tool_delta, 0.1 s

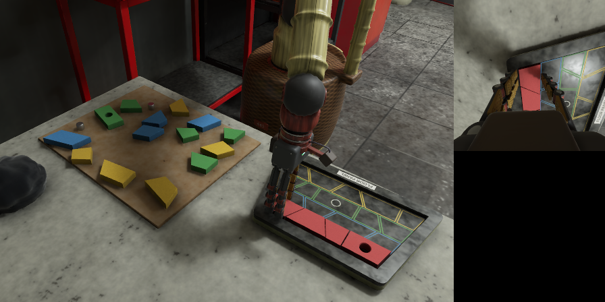R 144 653 609, -4 100 -6, 58 8 81, 57. Base. Camera 709, 1 64 77, 100 -2 0

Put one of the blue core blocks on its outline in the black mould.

R515499475500500498500 B500500500
